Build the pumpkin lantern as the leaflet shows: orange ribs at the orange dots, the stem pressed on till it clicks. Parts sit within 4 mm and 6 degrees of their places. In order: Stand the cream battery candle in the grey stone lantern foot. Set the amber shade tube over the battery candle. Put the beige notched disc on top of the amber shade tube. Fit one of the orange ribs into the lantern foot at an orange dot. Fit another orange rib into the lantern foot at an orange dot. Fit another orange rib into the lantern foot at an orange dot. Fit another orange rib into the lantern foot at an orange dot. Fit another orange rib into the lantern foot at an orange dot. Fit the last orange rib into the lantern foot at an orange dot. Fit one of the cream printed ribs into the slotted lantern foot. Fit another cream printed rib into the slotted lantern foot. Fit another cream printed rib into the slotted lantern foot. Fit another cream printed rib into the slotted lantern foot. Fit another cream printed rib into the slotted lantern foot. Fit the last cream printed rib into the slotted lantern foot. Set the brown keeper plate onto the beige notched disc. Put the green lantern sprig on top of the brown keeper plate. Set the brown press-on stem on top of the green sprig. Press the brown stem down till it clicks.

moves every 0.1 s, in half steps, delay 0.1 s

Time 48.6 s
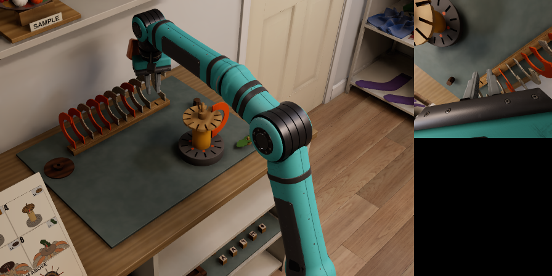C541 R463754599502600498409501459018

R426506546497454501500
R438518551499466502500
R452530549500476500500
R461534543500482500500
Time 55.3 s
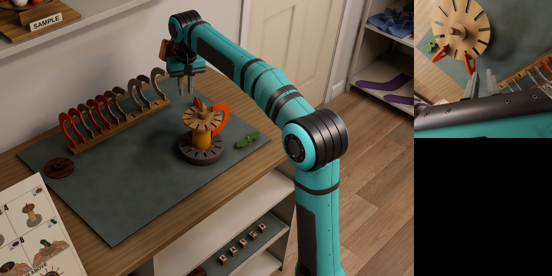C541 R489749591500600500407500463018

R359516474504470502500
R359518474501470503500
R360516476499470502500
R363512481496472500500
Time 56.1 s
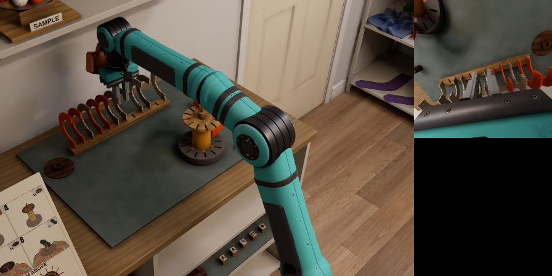C541 R440754586502600499425501434018

R442508539497492500500
R459524539
R471536533500496500500
R481536523
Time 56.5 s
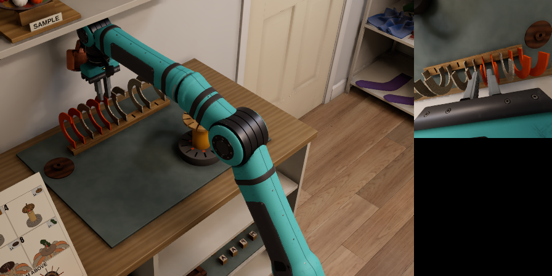C541 R428757592503600497428500430018

R489526514
R496512507
R500504503500500500482
hold
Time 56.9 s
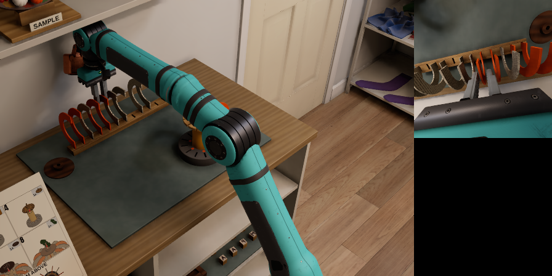C541 R426761595503600497429500429018

hold
hold
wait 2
R504492496501500504500
R504486493503500506500
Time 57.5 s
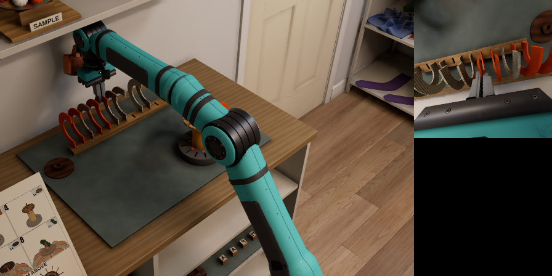C541 R426761595503600497429500429003

R504470493
R506456494503502503500
R510458490501508501500
R520468483499516501500
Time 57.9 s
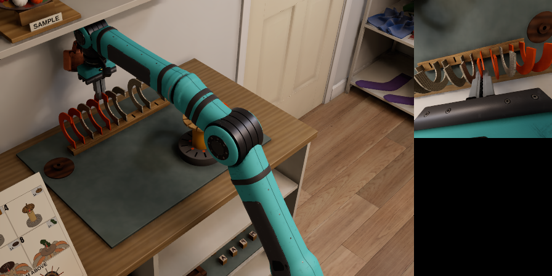C541 R427756594501600499428500431003

R536482468500528500500
R550492456500542500500
R564496444500554500500
R572498436500560500500
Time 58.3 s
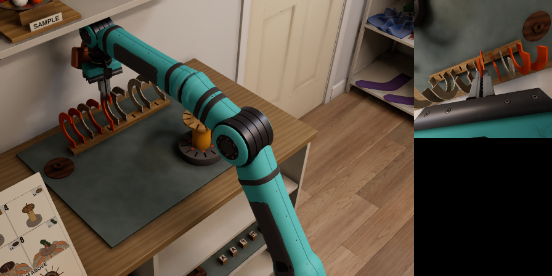C541 R434754587501600499414500449003

R577496439500564500500
R580494440500566500500
R585494442500570500500
R587494444500572500500
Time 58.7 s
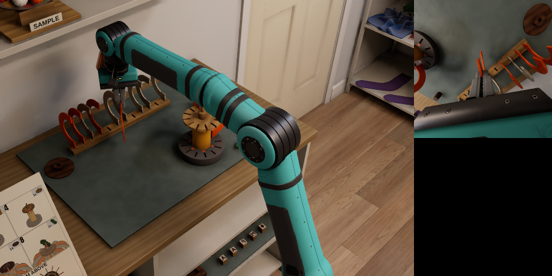C541 R448754576500600499401500488003

R591492444500572500500
R592490444500572500500
R592490443500574498500
R591490441500574498500
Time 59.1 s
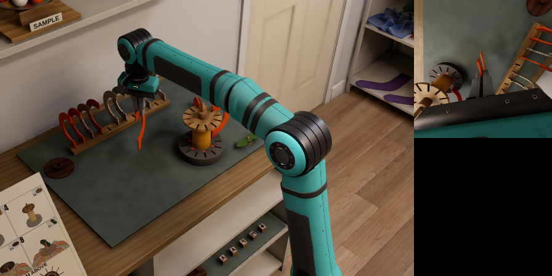C541 R464753566499600499406499534003

R592490443498574501500
R593490444498574501500
R593490445498574501500
R592492451497572500500
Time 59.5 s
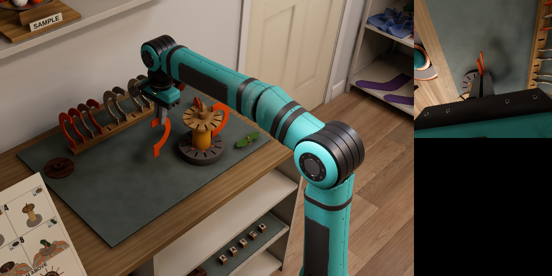C541 R481752556498600499431499573003

R593492461499570499500
R595492475498566499500
R599492497501562498500
R603494515501560498500
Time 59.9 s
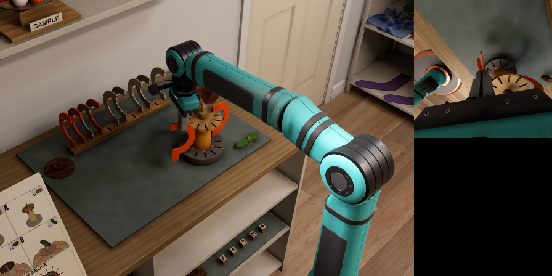C541 R498751551497600499468500595003

R602496529501558498500
R600498539501556496500
R591502546501550496500
R580508548500546498500
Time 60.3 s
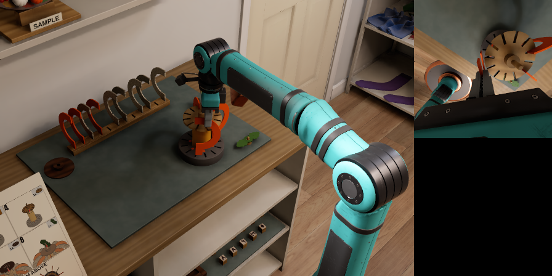C541 R515751557498600500503500600003

R564510546500540500500
R550510539500532500500
R533506529502524500500
R521502520502516500500
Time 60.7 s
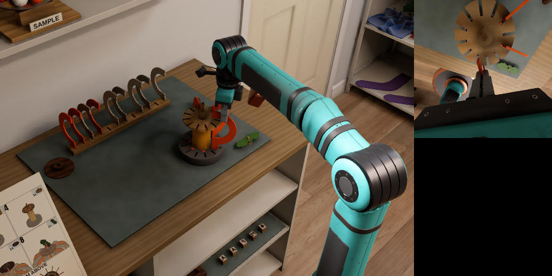C541 R525753565498600500524501597003

R511500510
R505498503
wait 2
R499500498501500502500
R499504498501502502500
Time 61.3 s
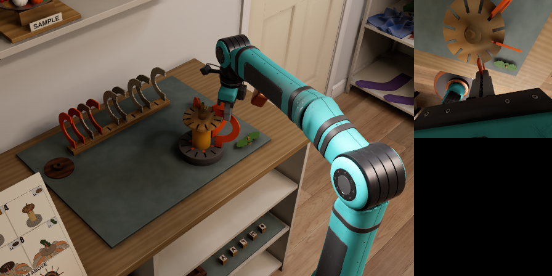C541 R526753566498600501528500596003

R499506498
R499508498
R499512498
R502516499
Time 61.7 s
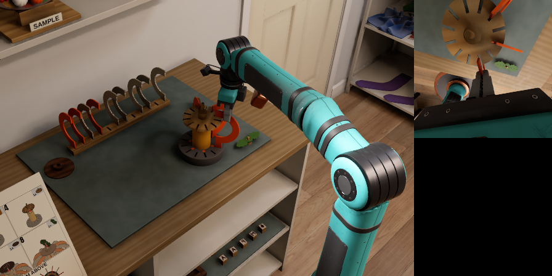C541 R526755566497600501528500596003

R502516499
R501512498
R501506498
hold
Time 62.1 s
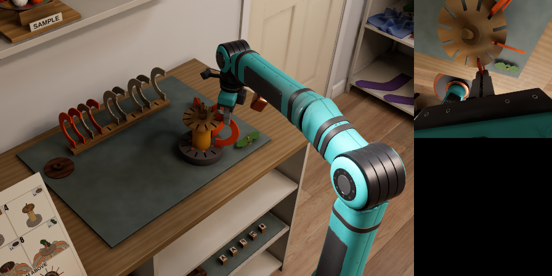C541 R526758567497600501528500596003

hold
hold
R501502497
R501504497
hold
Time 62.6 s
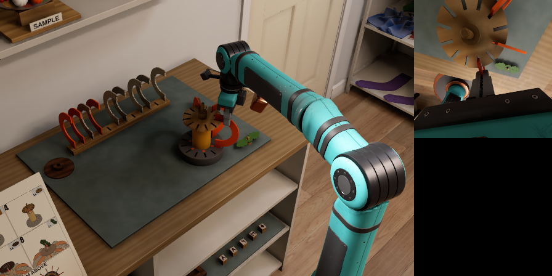C541 R526758566497600501528500596003

R501500497500500500515
hold
hold
hold
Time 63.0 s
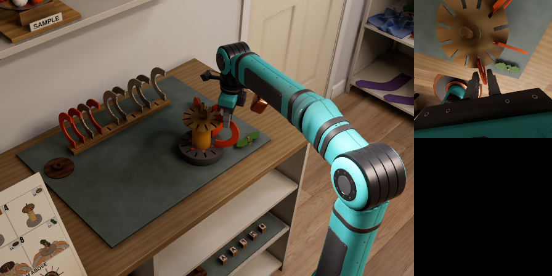C541 R526759566497600501528500596018

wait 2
R500484500500498500500
R498470501500496500500
R490456503500490500500
R479448506499482498500
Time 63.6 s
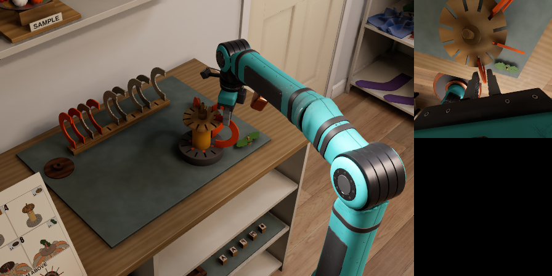C541 R526755567497600501526500597018

R458440514499466498500
R439436521500450498500
R423442524500440498500
R414452522500434498500
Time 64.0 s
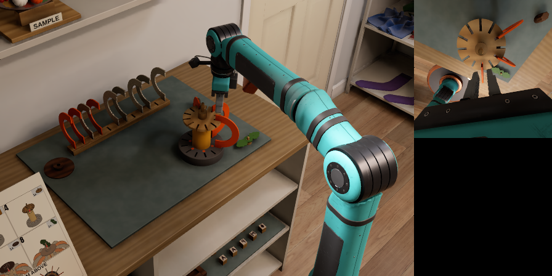C541 R516744570499600500499500600018

R408472518500432498500
R402490511500432500500
R398508508502430500500
R396518507502430501500
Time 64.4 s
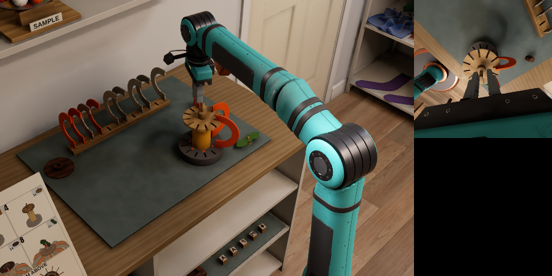C541 R499741573500600500457500590018

R395524506500428500500
R396526508499428502500
R397528508499428502500
R397528507500428503500
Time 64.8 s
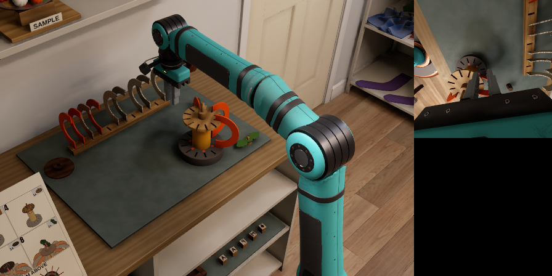C541 R480746575501600499422501562018

R397526506501428502500
R396524504501428502500
R398522504499428503500
R398522503499428503500
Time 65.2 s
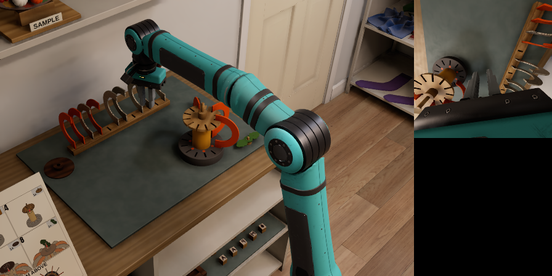C541 R461751576500600500402500521018

R400520502498430500500
R400516500498430500500
R402508503496428500500
R405502507496428502500
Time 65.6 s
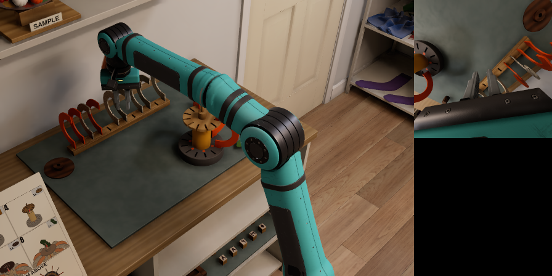C541 R442754577501600498403501477018

R414494517496434501500
R426492529497442501500
R444502540498454499500
R455516545500464500500
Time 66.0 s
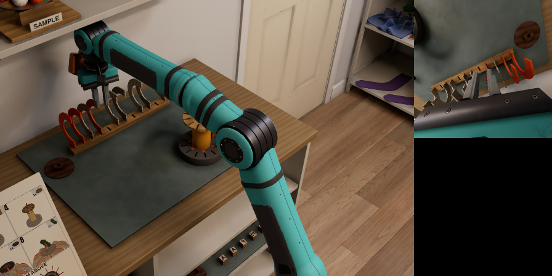C541 R427754581502600497418500442018

R464528541500474500500
R470534535499480502500
R478528526499486502500
R485522516500490500500
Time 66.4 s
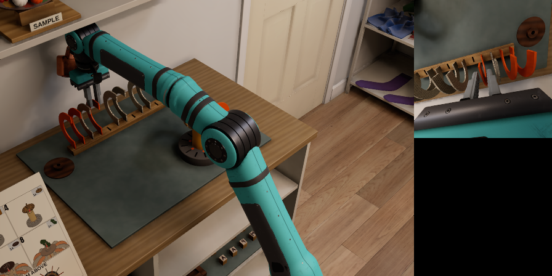C541 R421760588503600497428500431018

R493508507
R499502501500498500482
hold
hold
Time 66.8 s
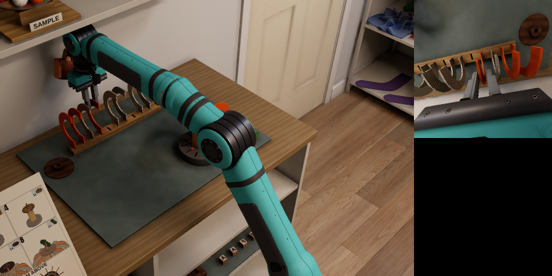C541 R420761589503600497429500429003

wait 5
R504498501
hold
hold
R506492497503500503500
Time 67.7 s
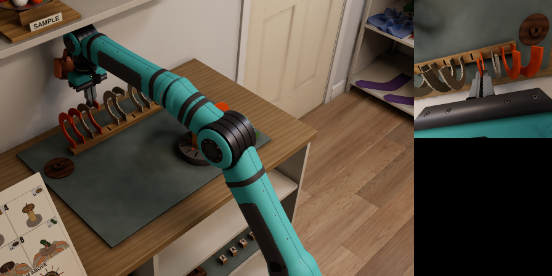C541 R420761589503600497429500429003

R506486494504500504500
R506470494504500504500
R507456496
R516458496501498501500
